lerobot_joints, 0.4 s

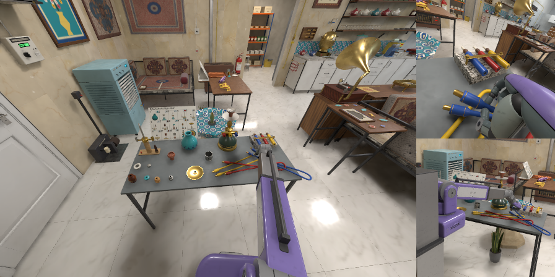R joints 13 79 170 -8 -38 45, 808 -168 57, 25 25 -94, 69 -72 -1, 0, tips 18 36 104, 19 58 104, 7 32 70, -8 28 64, -17 31 56. Torso joints 629. Base. Camera 41 175 858, 76 4 -65, 5 -100 0
{"j1.pos": 13.3, "j2.pos": 78.7, "j3.pos": 170.3, "j4.pos": -8.3, "j5.pos": -38.0, "j6.pos": 44.7, "grip.pos": 0, "thumb_x.pos": 17.6, "thumb_y.pos": 36.2, "thumb_z.pos": 103.9, "index_x.pos": 19.2, "index_y.pos": 58.1, "index_z.pos": 104.4, "middle_x.pos": 6.7, "middle_y.pos": 32.0, "middle_z.pos": 69.9, "ring_x.pos": -8.2, "ring_y.pos": 28.4, "ring_z.pos": 64.5, "little_x.pos": -17.0, "little_y.pos": 31.4, "little_z.pos": 56.1, "t1.pos": 629.2, "forward.pos": 0.0, "left.pos": 0.0, "turn_left.pos": 0.0}

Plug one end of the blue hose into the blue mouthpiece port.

{"j1.pos": 16.0, "j2.pos": 77.9, "j3.pos": 194.5, "j4.pos": -23.9, "j5.pos": -42.2, "j6.pos": 67.6, "grip.pos": 0, "thumb_x.pos": 20.8, "thumb_y.pos": 58.2, "thumb_z.pos": 89.2, "index_x.pos": 24.4, "index_y.pos": 36.7, "index_z.pos": 86.9, "middle_x.pos": 6.6, "middle_y.pos": 32.4, "middle_z.pos": 70.3, "ring_x.pos": -8.3, "ring_y.pos": 28.5, "ring_z.pos": 63.5, "little_x.pos": -16.6, "little_y.pos": 31.3, "little_z.pos": 56.7, "t1.pos": 629.2, "forward.pos": 0.0, "left.pos": 0.1, "turn_left.pos": 0.0}
